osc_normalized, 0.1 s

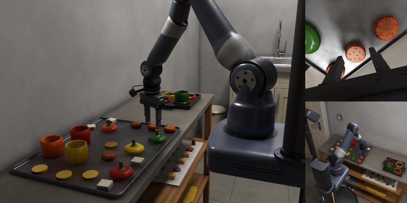R 454 -130 40, 0 0 -100, 89 -45 0, 57. Base. Camera -3 917 461, 38 -88 -28, -92 -39 -3

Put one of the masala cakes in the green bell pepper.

[-0.001, -0.002, -0.023, 0.000, 0.000, 0.000, -0.04, 0.000, 0.000, 0.000]
